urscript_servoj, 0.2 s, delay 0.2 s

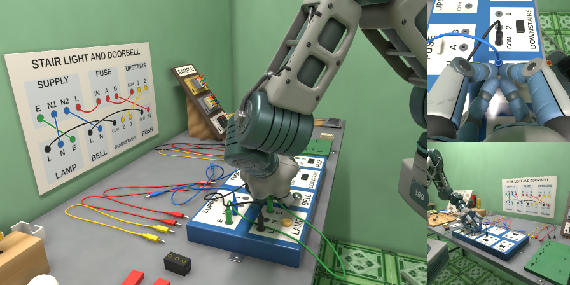R joints -26 25 39 121 53 39 -128, 410 -149 65, -44 -62 -65, -32 78 -53, 9, tips 0 -14 157, 14 0 157, 0 13 157, -12 0 157. Torso joints 571. Base. Camera 651 449 396, -16 -93 -33, -98 18 -5
servoj([-0.4468, 0.4446, 0.6777, 2.1154, 0.9282, 0.6854, -2.2415])
rq_move(241)
set_thumb([0.000, -0.014, 0.157])
set_index([0.014, 0.000, 0.157])
set_middle([0.000, 0.013, 0.157])
set_ring([-0.012, 0.000, 0.157])
set_torso([0.571])
set_base([0.000, 0.000, 0.0000])

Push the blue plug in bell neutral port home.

servoj([-0.4479, 0.4505, 0.6666, 2.1238, 0.9186, 0.6801, -2.2373])
rq_move(222)
set_thumb([0.000, -0.022, 0.157])
set_index([0.022, 0.000, 0.158])
set_middle([0.000, 0.021, 0.157])
set_ring([-0.021, 0.000, 0.157])
set_base([0.000, 0.000, 0.0001])
